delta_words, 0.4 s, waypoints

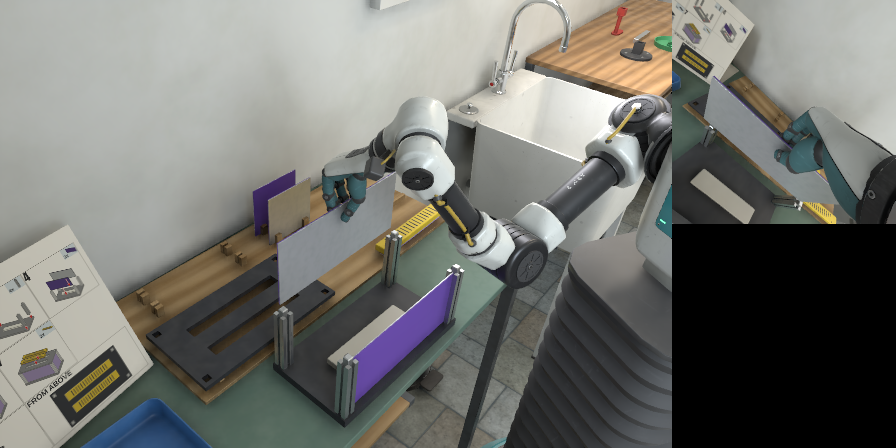R 31 580 812, -5 100 3, -86 -6 51, 0, tips 15 39 124, 20 54 125, 4 52 124, -12 48 122, -28 50 109. Base. Camera 1742, 2 60 80, 100 -4 0

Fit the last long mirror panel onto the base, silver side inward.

R near 2 tipaway 0 open 1t499513496i500489496m500500499r501498498l500500500 B477491488
